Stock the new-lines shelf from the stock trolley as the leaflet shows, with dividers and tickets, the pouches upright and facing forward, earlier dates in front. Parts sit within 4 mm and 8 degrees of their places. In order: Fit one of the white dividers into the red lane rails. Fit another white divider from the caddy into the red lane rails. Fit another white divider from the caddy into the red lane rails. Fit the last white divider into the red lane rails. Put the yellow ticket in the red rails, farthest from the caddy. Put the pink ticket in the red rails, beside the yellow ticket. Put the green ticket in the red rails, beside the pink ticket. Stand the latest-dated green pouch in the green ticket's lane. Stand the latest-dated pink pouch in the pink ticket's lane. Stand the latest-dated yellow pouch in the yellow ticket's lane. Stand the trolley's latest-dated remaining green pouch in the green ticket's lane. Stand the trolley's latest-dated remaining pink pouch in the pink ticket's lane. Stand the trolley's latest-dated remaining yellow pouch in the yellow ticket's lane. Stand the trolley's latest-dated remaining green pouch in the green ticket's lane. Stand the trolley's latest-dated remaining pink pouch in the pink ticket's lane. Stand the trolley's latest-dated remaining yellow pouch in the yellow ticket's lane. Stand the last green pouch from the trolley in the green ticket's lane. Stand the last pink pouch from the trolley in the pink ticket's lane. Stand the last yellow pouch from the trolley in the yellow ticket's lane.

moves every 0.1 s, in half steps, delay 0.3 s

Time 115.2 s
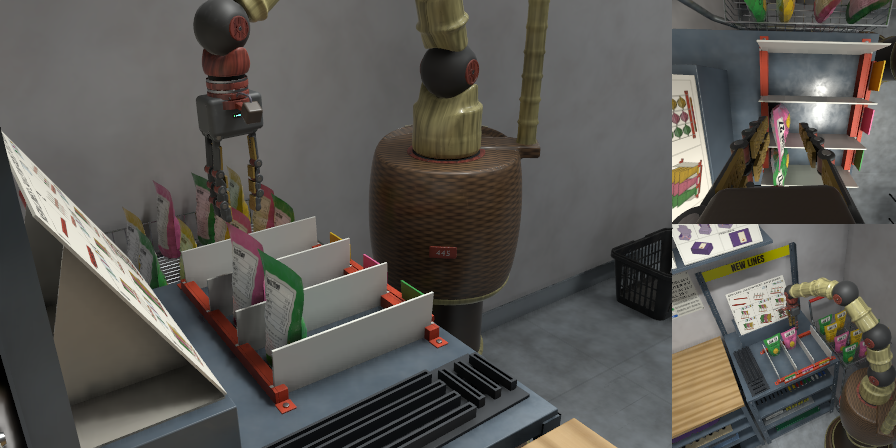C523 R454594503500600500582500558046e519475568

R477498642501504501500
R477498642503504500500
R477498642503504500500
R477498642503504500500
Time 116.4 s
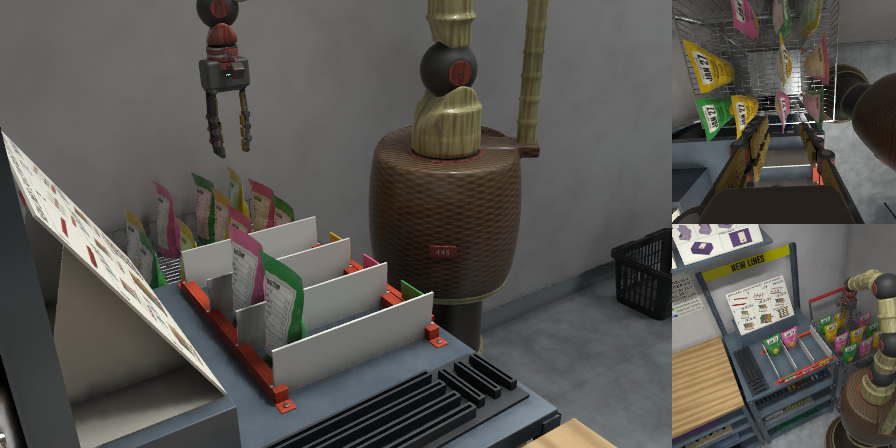C523 R439595585500600498586501551046e524465604

R479560629504504502496
R479566627503504500500
R480568625501504501500
R480568620
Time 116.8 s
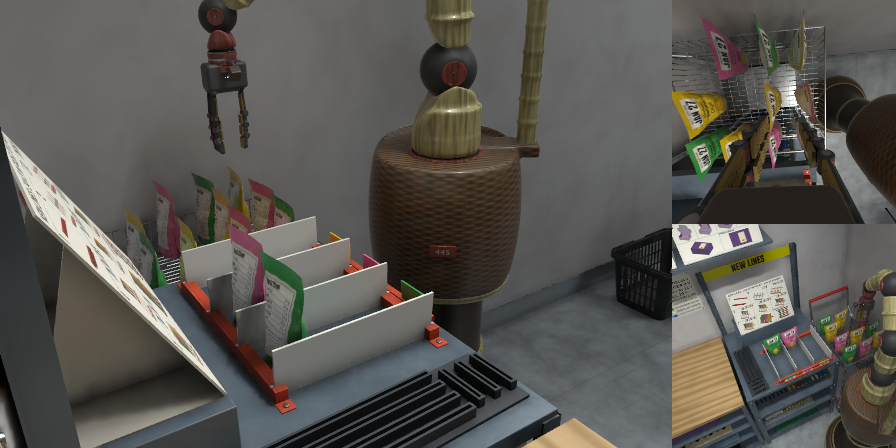C523 R434604611500600499588500548046e516469612

R484562611503504503510
R487548586504502502503
R492532559503502500500
R496516531
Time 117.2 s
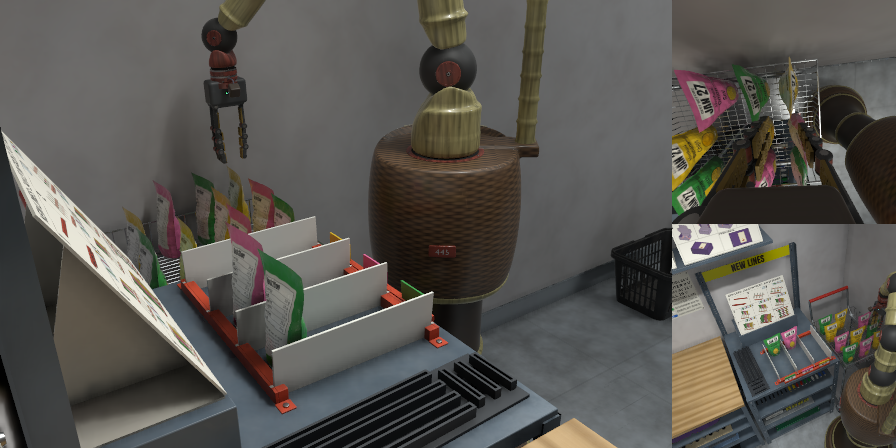C523 R430619637500600499589500545042e506476622

hold
hold
R504496499501500501500
hold
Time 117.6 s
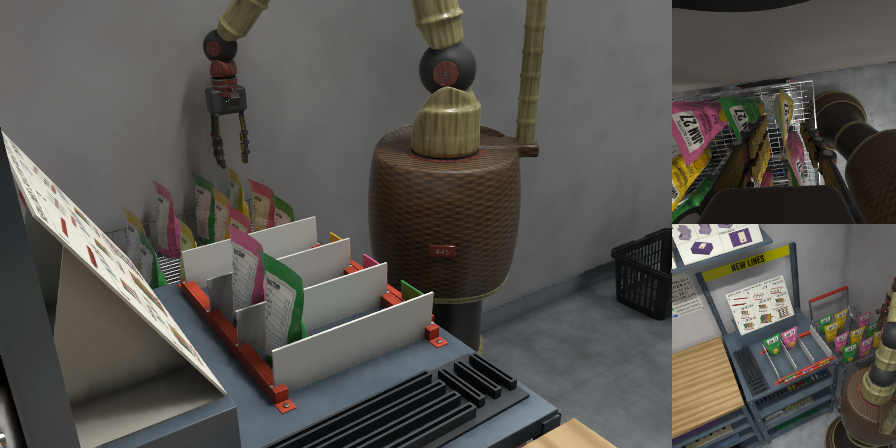C523 R429622643501600499589500545045e502479626

hold
R500498500
hold
hold
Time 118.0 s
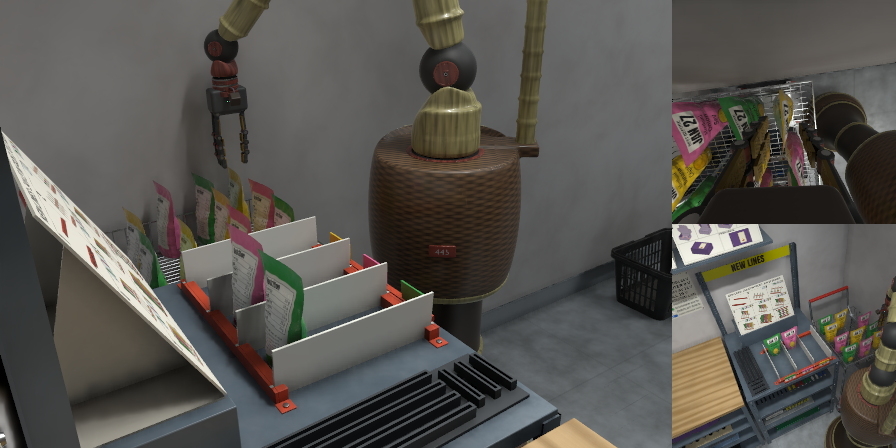C523 R429622643500600500589500545045e502479626

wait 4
R501498499
hold
hold
hold
R503518500
R503540500
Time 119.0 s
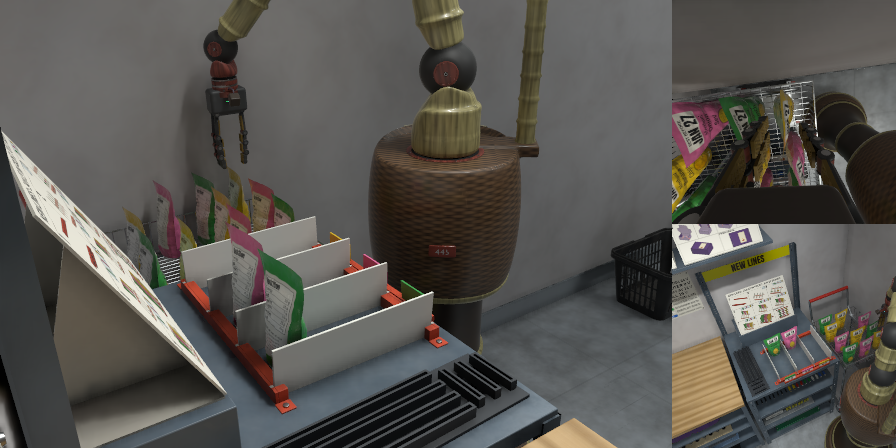C523 R429622643500600500589500545045e502479626

R501562499
R500568500
R501574499
R503572500
R503564500
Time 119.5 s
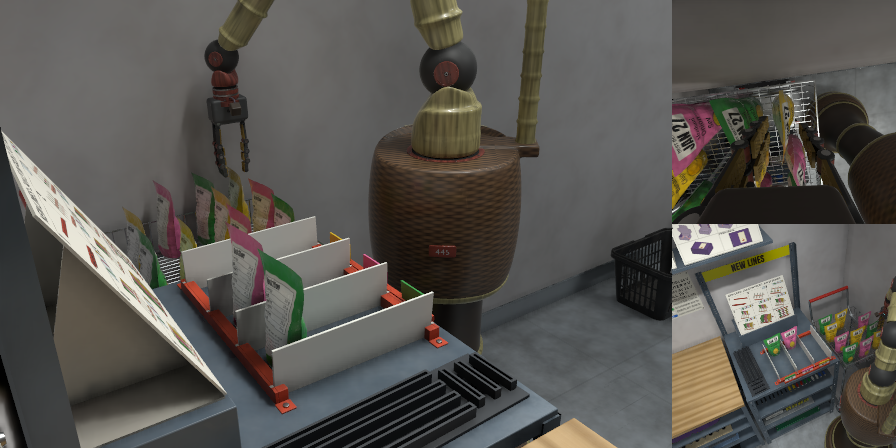C523 R429633643501600500589499545045e496485627

R503556500
R503546500
R503536500501500501482
R501518499
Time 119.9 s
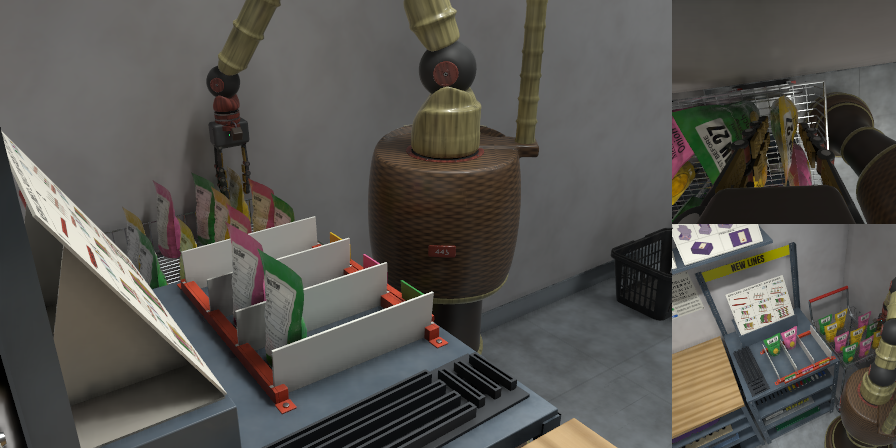C523 R429646643501600500589499545045e489493629

hold
R500496500
hold
hold
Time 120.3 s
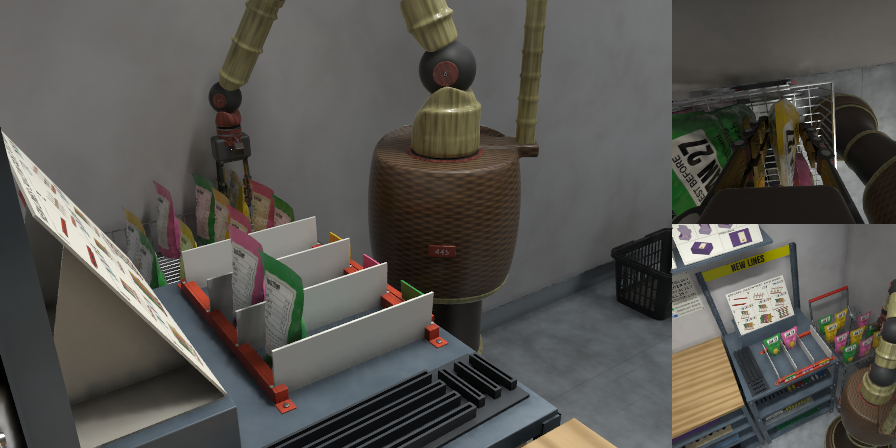C523 R429653643500600500589500545045e487496629

hold
hold
R503492500
R503474500
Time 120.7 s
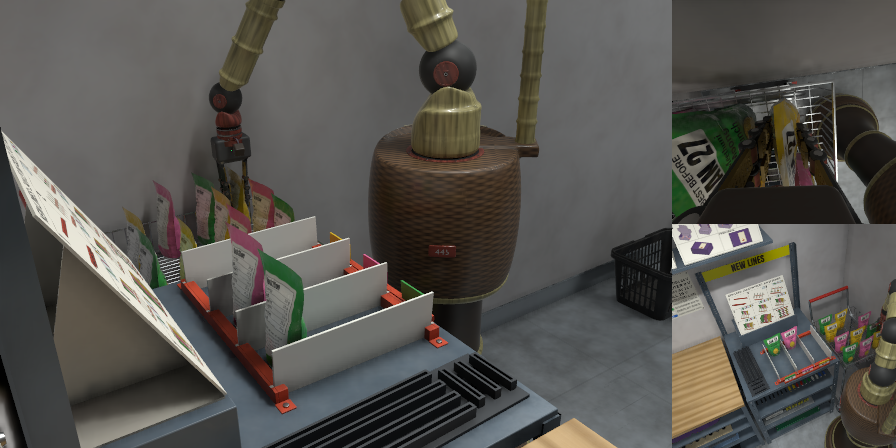C523 R429653643500600500589500545029e487496629

R503448500
R501410501
R503380500
R501360499
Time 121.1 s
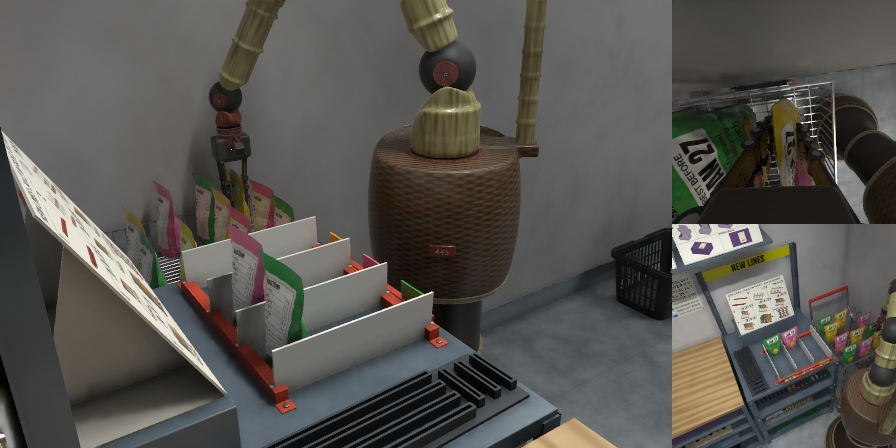C523 R429650643500600500589500545029e489493628

R504358493
R504362472
R506374445499500499500
R510404408
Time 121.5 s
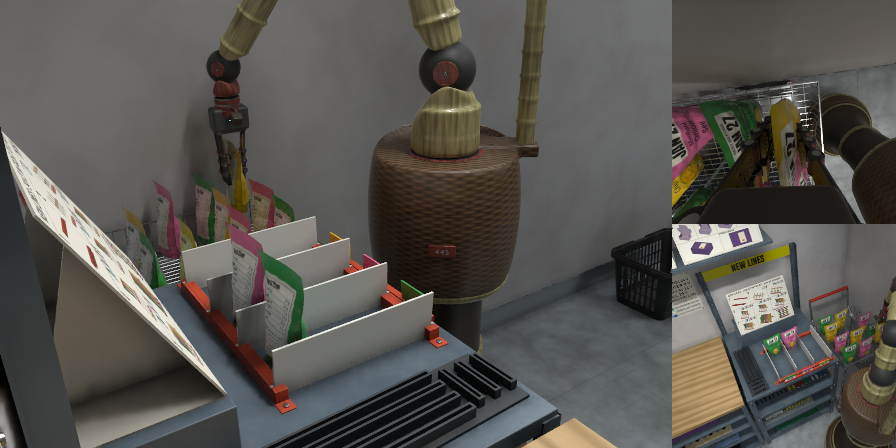C523 R429623642499600501589500545028e502479625

R512432382499496499500
R516458365
R515466360499494499500
R516472359499494499500
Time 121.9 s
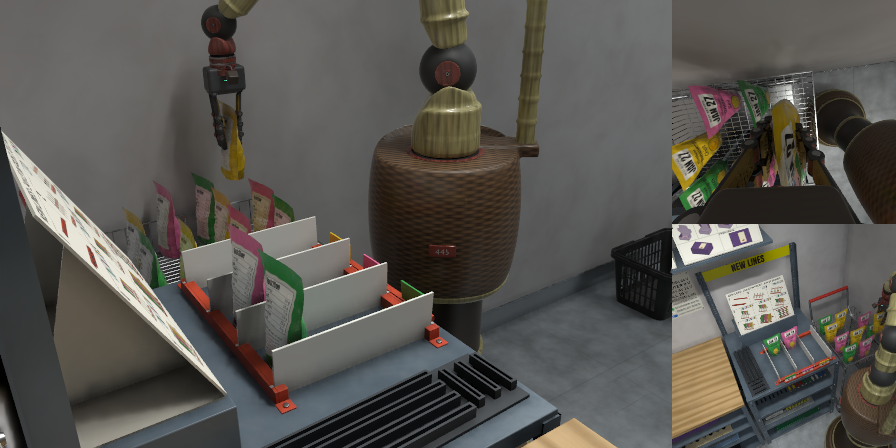C523 R430604629499600500589501545028e514470617

R514470360499494499500
R517470360499494499500
R516470362497494500500
R516470362497494500500
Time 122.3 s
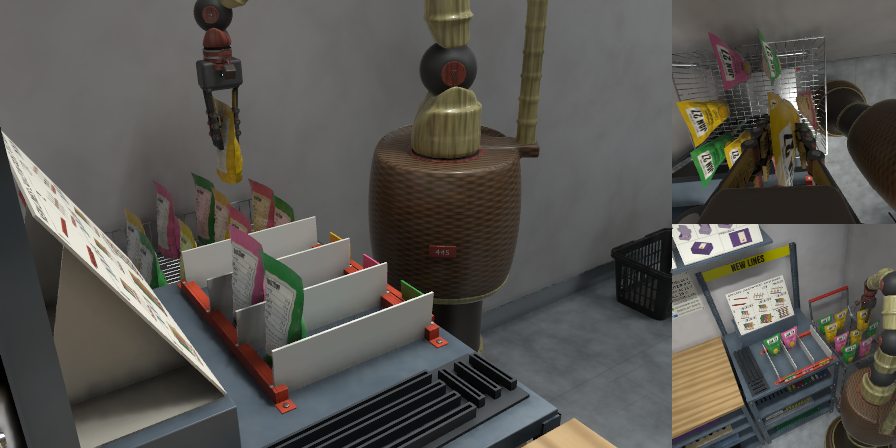C523 R433597598500600501587500549028e519467607

R516472362497494500500
R517474360
R516476359497496500500
R514480360496494498500
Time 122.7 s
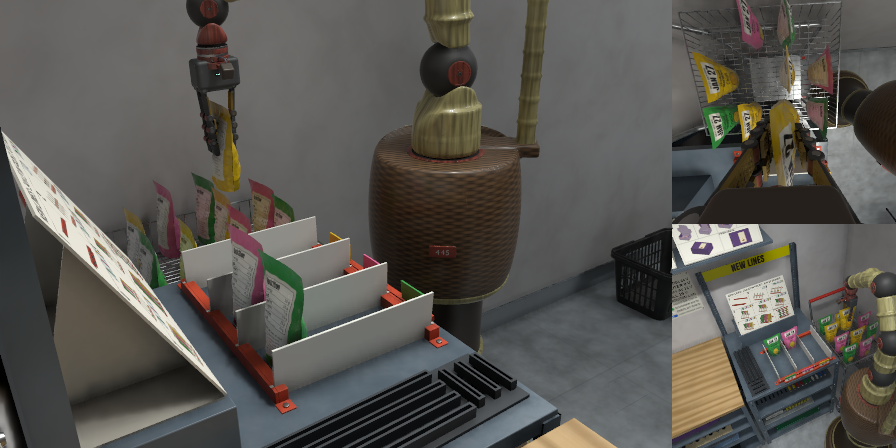C523 R436592570500600502585500553028e521467598

R513484359497494500500
R514490360497494500500
R514496360497494500500
R513514370497494500500
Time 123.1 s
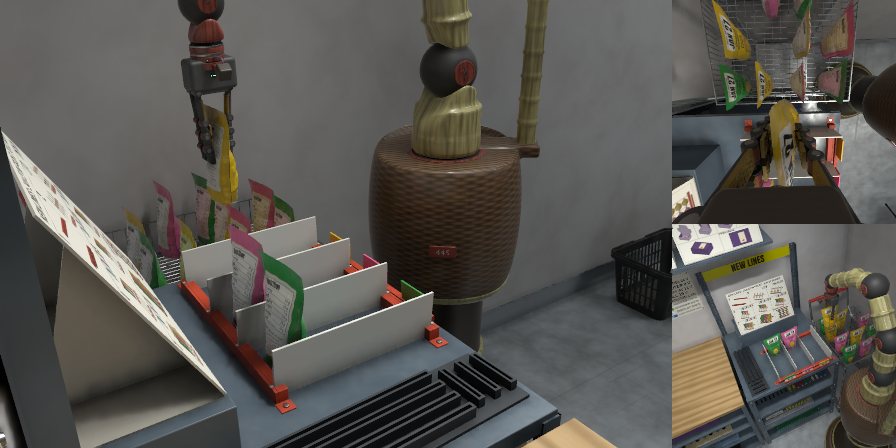C523 R439589541500600501583499555028e519469587

R512538387
R508568427497498500500
R504586463
R503596492
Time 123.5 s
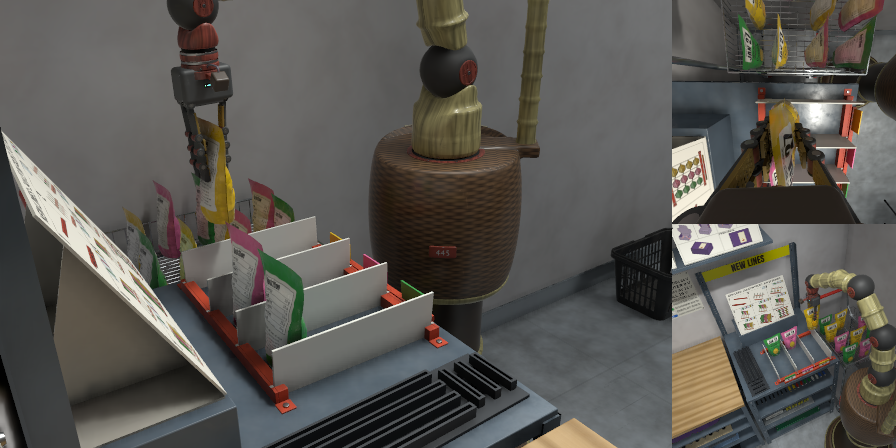C523 R441590517500600501581499558028e514475574

R503594500
R503578503
R503560503
R501530501
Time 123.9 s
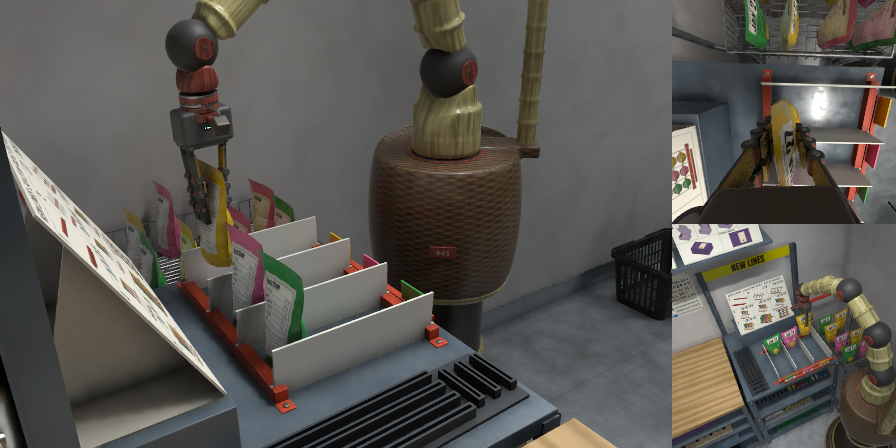C523 R441608510500600501581499559028e509483567

hold
hold
hold
hold
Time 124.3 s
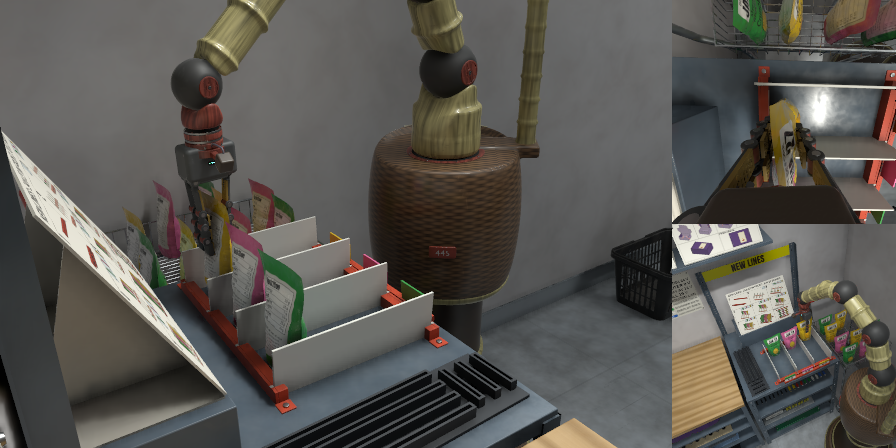C523 R441619510500600500581500559028e506486565

hold
R500506503
R500514503
R501524504
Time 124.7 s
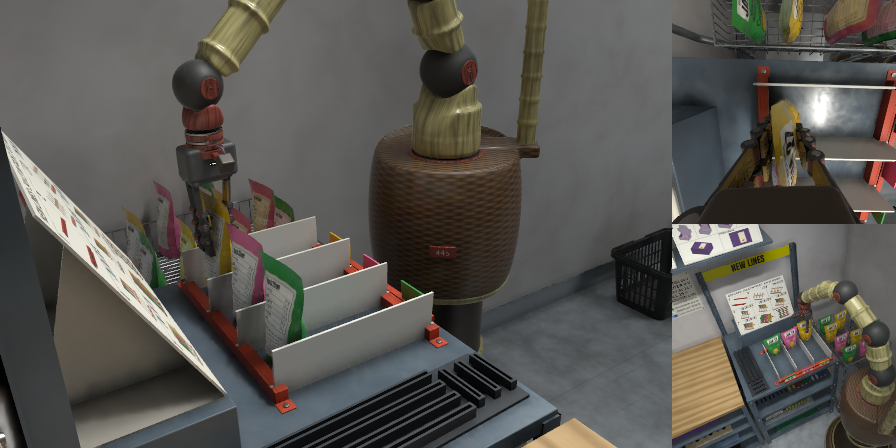C523 R441619510500600500581500559028e506486565

R501524501
R503520503
R501510501
R501502501
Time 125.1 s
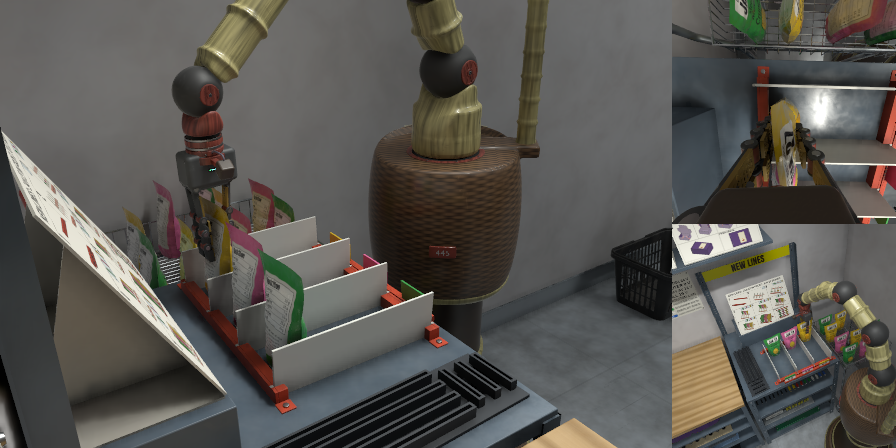C523 R441624510500600500581500559028e504489564

R501500501500500500513
hold
hold
hold
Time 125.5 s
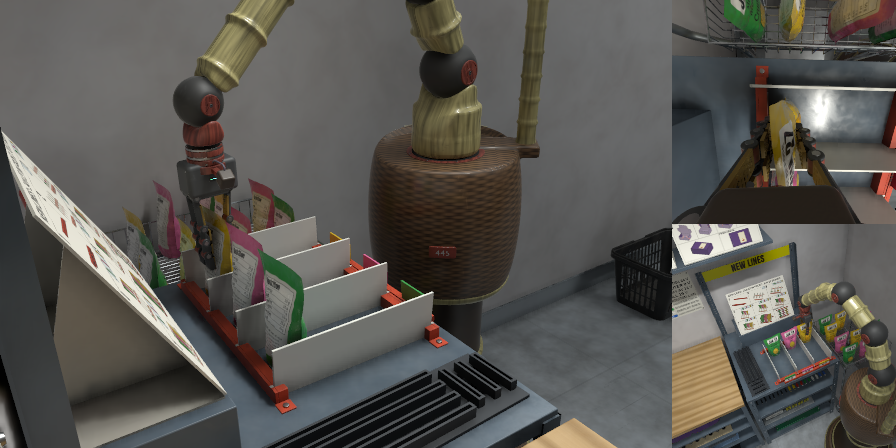C523 R441626510500600500581500559028e504490563

hold
hold
hold
hold
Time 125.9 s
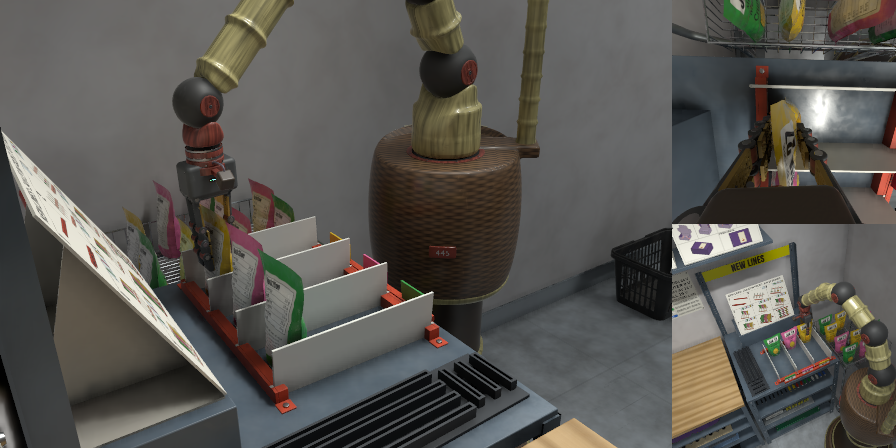C523 R441626510500600500581500559040e503490563

hold
R503496503
hold
R503494503
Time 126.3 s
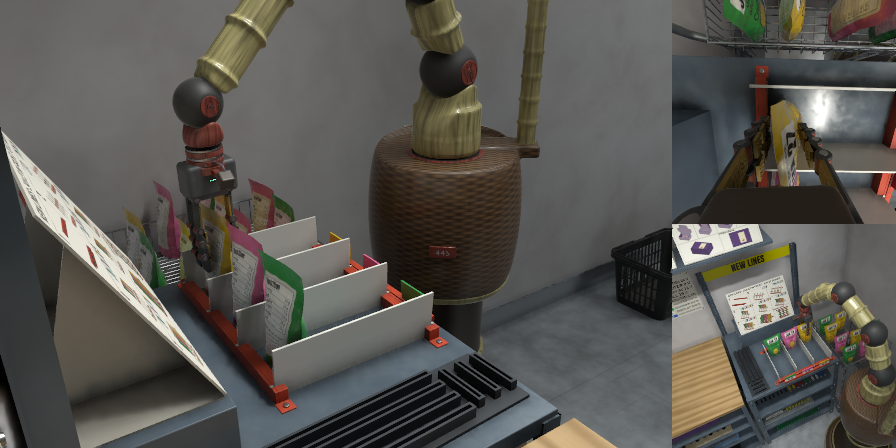C523 R441626510500600500581500559041e503490563

hold
R503496503
hold
hold
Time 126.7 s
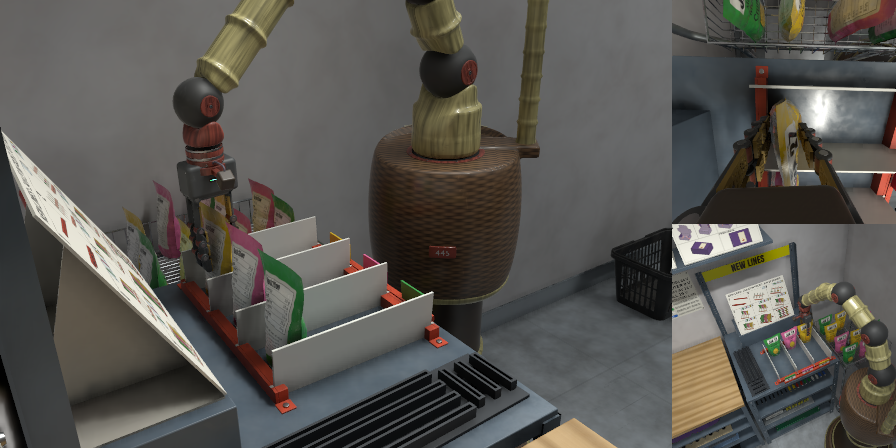C523 R441626510500600500581500559041e504490563

R501474501
R503446503500500500504
R501408501
R505386506
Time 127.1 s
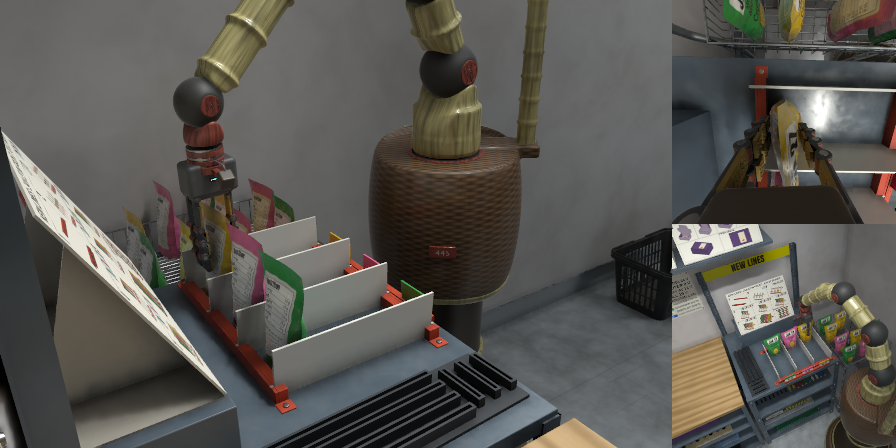C523 R441626510500600500581500559041e504489563

R508370517
R514378536
R524420576500502500500
R536466612500504500500
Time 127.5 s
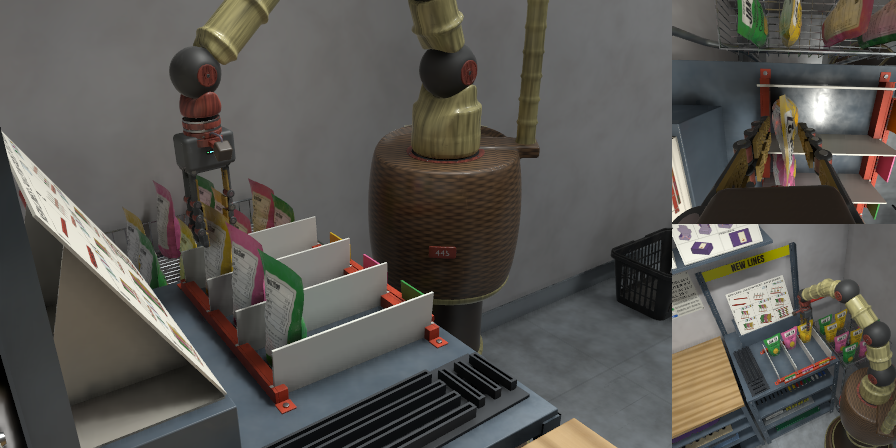C523 R441604511500600500581500559044e511479570

R545494636501504499500
R544496637501504499500
R544498637501504499500
R544502634501506499500
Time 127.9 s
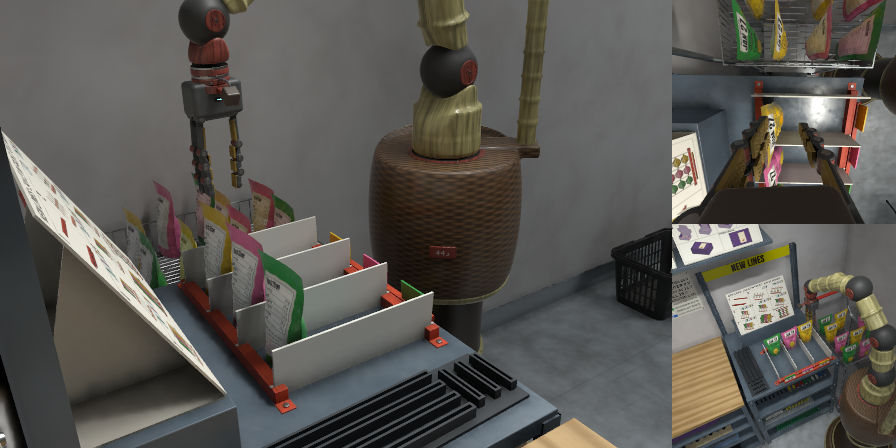C523 R447594531499600499582501557045e521469583

R544514632
R541532629504504499500
R537562616504504499500
R531586600503506500496
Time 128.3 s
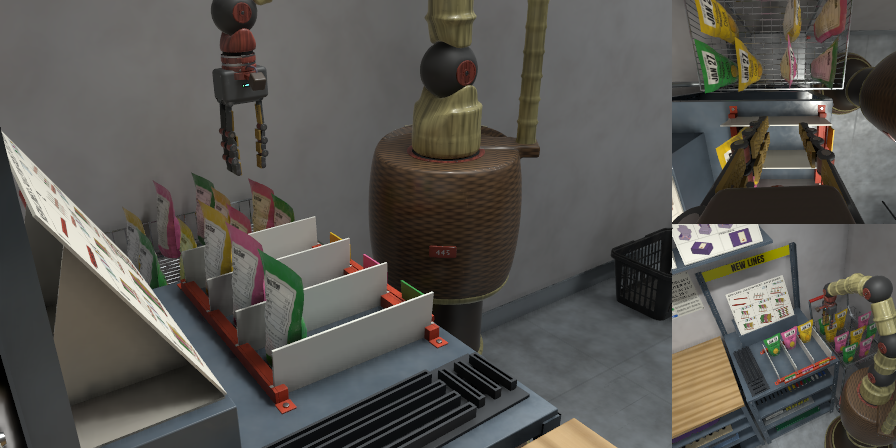C523 R455595558499600498584501554045e532464597

R530598587
R526592580503504500500
R522572564503504500510
R515548546
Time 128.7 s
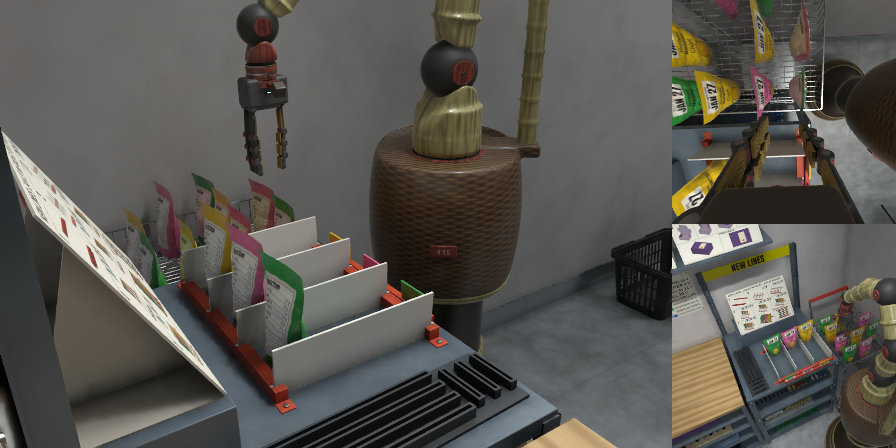C523 R462610578500600499586501552045e531465602

R511524523501500501504
hold
hold
R501496501
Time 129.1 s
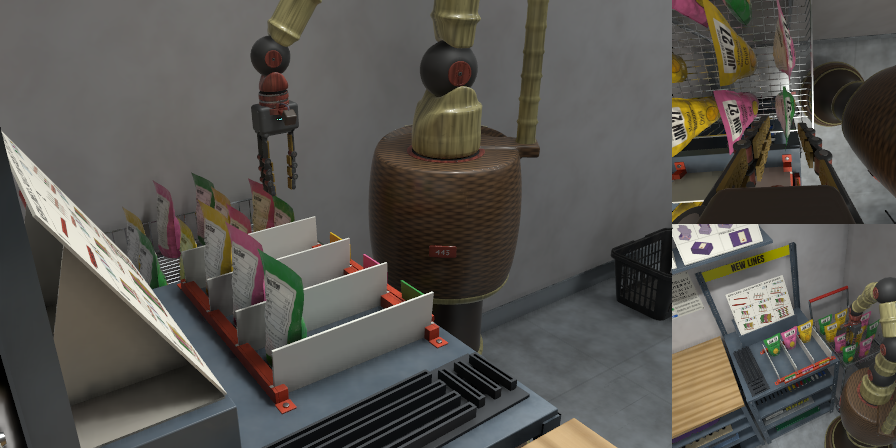C523 R465621588500600500587500550042e526469603

hold
hold
hold
hold
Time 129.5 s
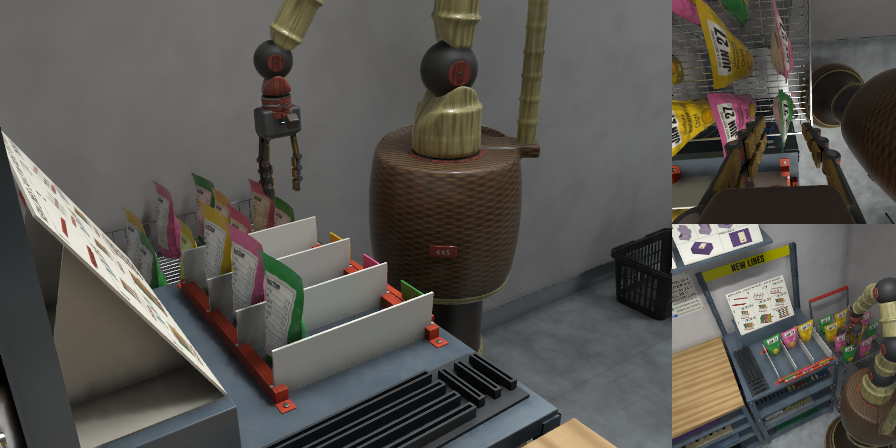C523 R465622588500600500586500550050e526469603

R501518501
R500540500
R501562501
R500568500500502500500
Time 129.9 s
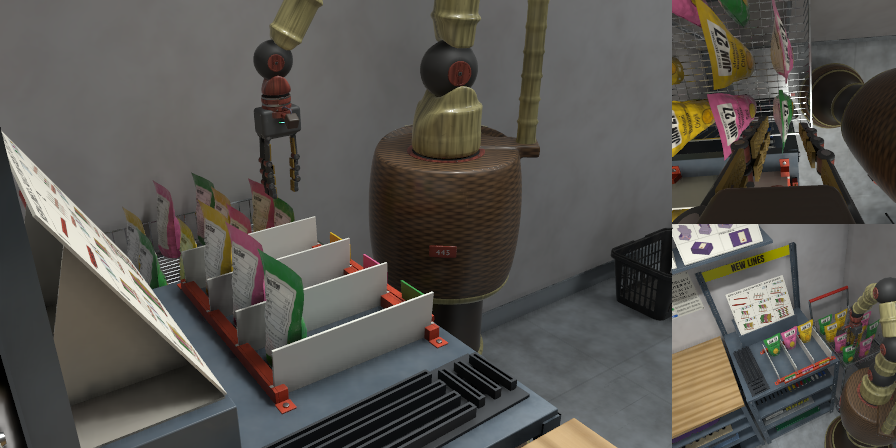C523 R465624588500600500586500550045e525469603

R504574502
R504574502
R504566502
R503556503
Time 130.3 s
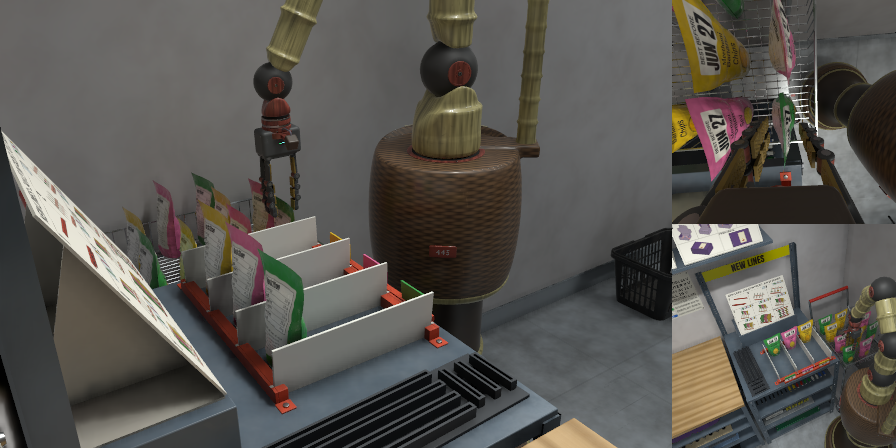C523 R464639588501600501587499550045e514476600

R501544501
R504536502499500501482
R501518501
hold
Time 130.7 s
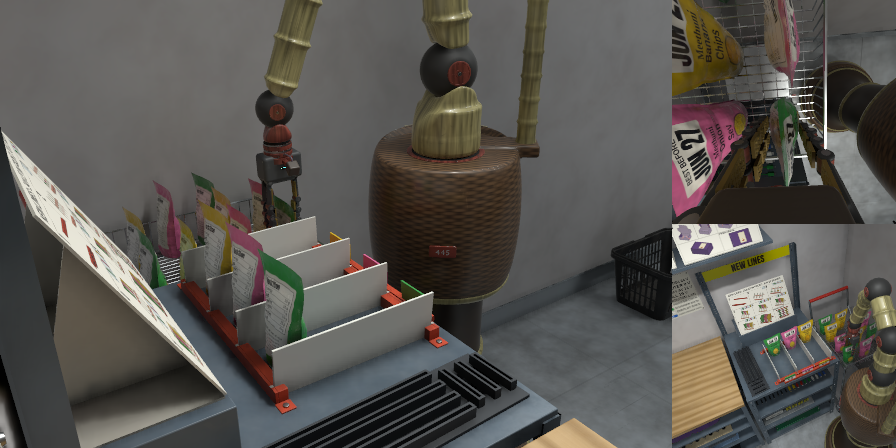C523 R465651588501600500587499550045e505484598

hold
hold
hold
hold
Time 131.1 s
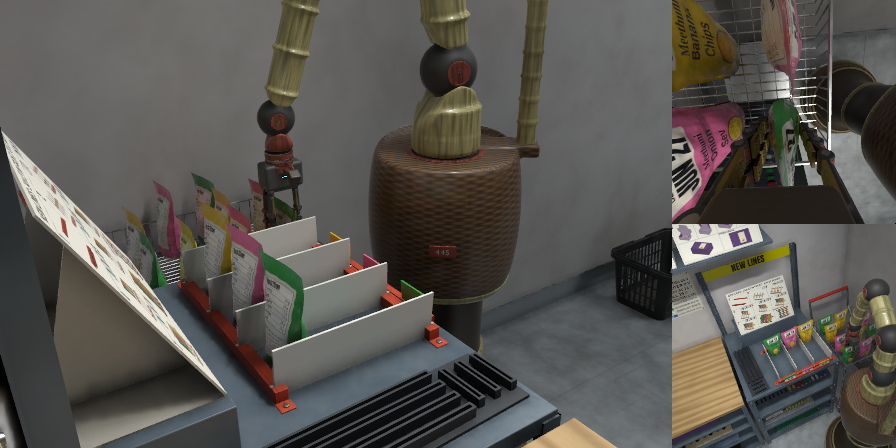C523 R465652588500600500587500549043e504486598

hold
R503494500
R503474500
R501448501
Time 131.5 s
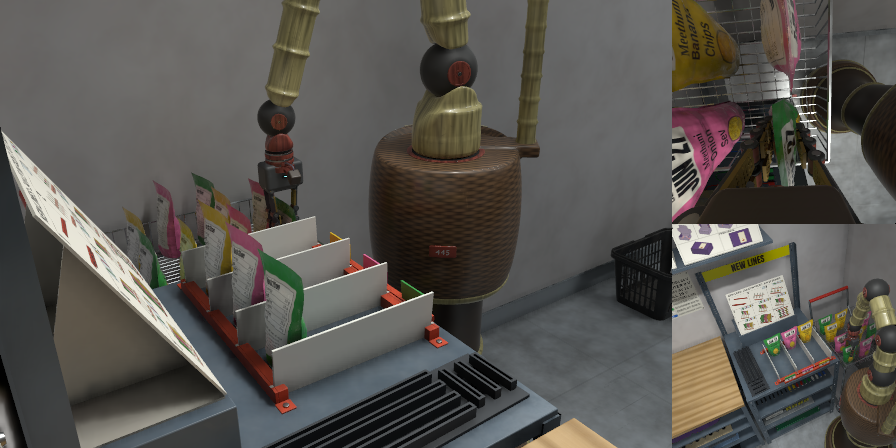C523 R465652588500600500587500549029e503486598

R501412501
R503384500
R503364494
R505360485
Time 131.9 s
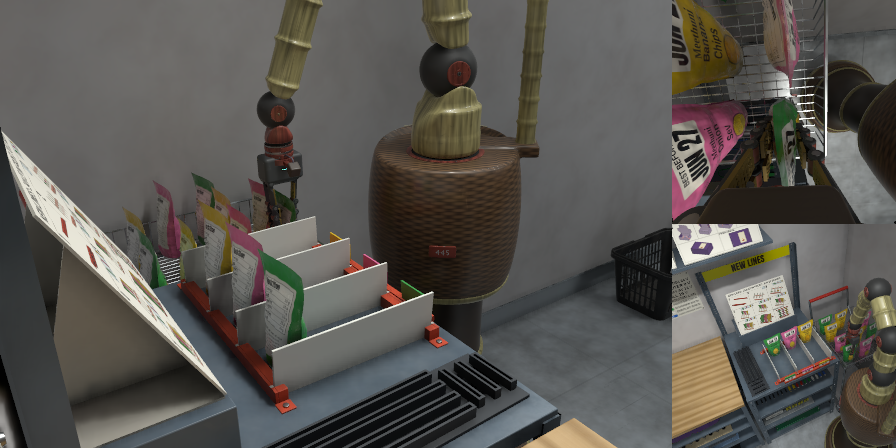C523 R465643588500600500587500550029e510480599

R510364464501498499500
R513374441
R518390417500496497500
R520406399
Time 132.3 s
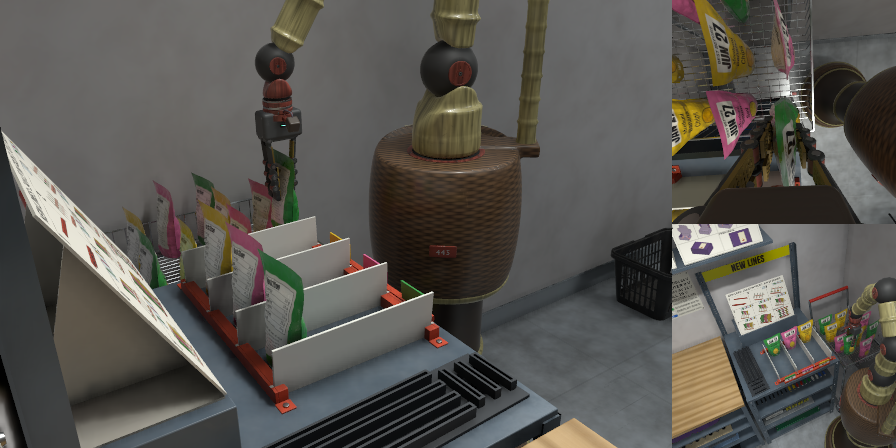C523 R466616584499600500587501550029e531466603

R522428383500496497500
R524448373499496499500
R527470368
R527484365497496497500
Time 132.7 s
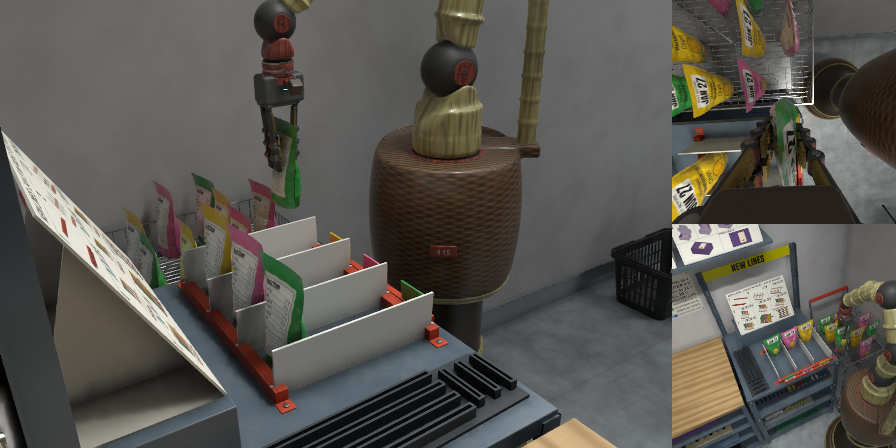C523 R469598565499600501586500552029e541461601

R527492362
R527496359497496500500
R529498361497496500500
R529496361
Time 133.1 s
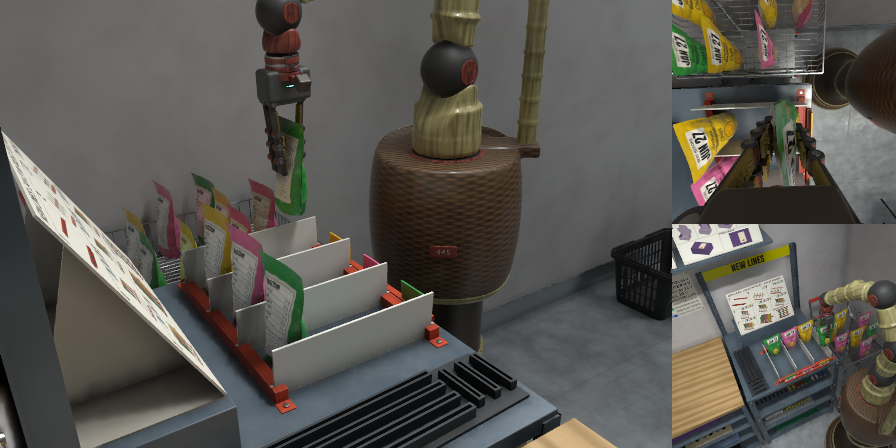C523 R475594534500600501584499554029e539462592

R527496362497498500500
R527496359497496500500
R529498361
R529496361496496498500
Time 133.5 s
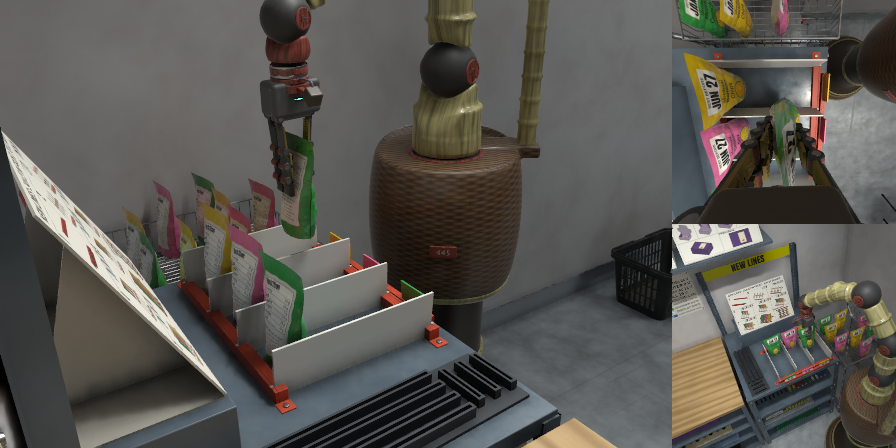C523 R480594506499600502583500556029e534467578

R529500364
R527508368497498500500
R522536395497498500500
R515568428
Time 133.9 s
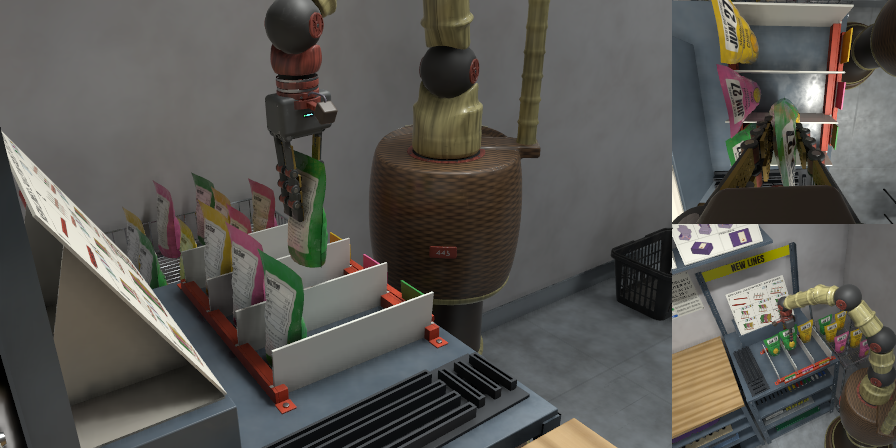C523 R484594481500600501582499558029e531474561

R508590468
R503592489
R503578500
R501558501
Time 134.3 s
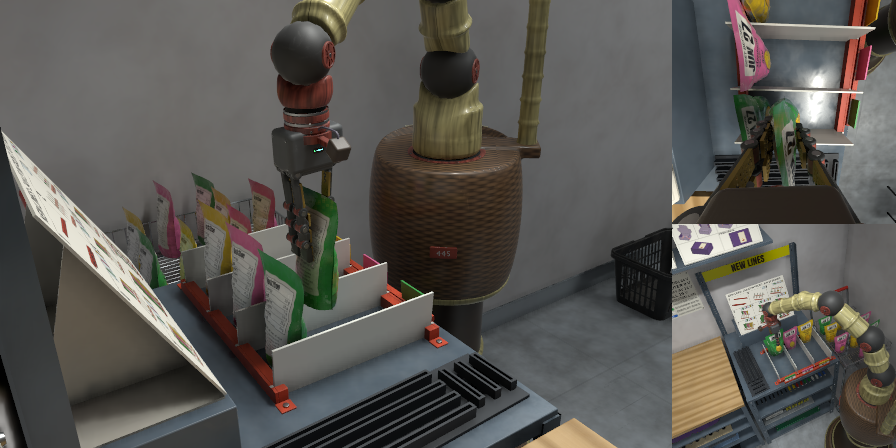C523 R487608465500600501581499559029e529484547

R501530501
R501510501
hold
hold
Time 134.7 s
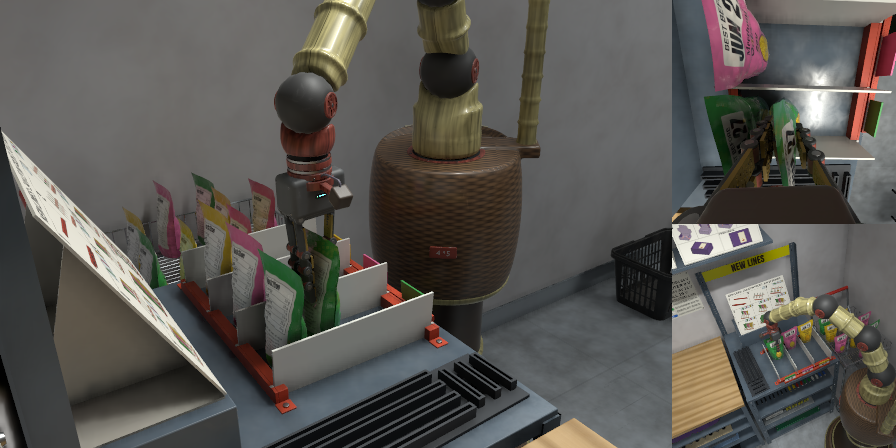C523 R487619465500600500581499559029e527490543

hold
hold
R501504501
R503514503
R503524503
